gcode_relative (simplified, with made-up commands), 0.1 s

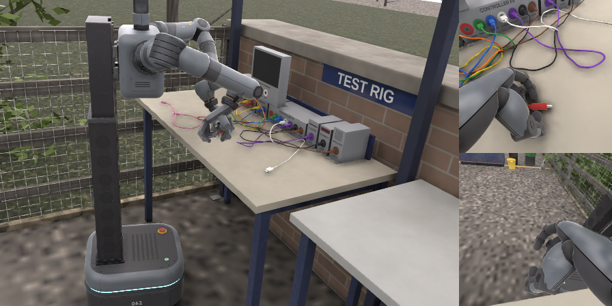R 279 -436 990, 4 -47 -88, -97 19 -15, 18, tips 17 23 108, 26 71 109, 6 44 75, -13 40 67. L 401 0 842, -18 -44 -88, -97 -6 22, 12, tips 18 -26 107, 26 -66 109, 6 -44 75, -13 -40 67. Base. Camera -25 -1766 1568, 24 88 -41, 97 -23 7

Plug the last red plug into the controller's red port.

T1 G91 G1 X0.0 Y0.0 Z0.0 A0.0 B0.0 C0.0 S18.4
T2 G91 G1 X0.2 Y0.4 Z-0.6 A0.0 B0.0 C0.0 S11.2
T2 M100 (thumb) 0.0 -1.4 0.0
T2 M100 (index) 0.2 1.6 -0.1
